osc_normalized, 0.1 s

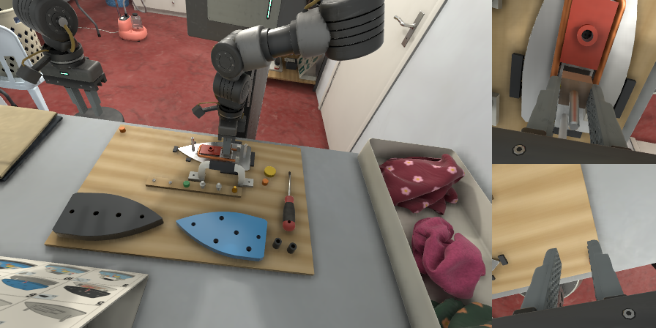R 510 -300 964, 0 0 -100, 5 -100 0, 28. L 419 32 839, 1 0 -100, -99 -10 0, 27. Camera 937 119 1367, -66 -3 -75, -17 98 11

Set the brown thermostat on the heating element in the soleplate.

[0.000, 0.000, 0.000, 0.000, 0.000, 0.000, 0.49, 0.001, -0.002, -0.010, 0.000, 0.000, 0.000, 0.63]
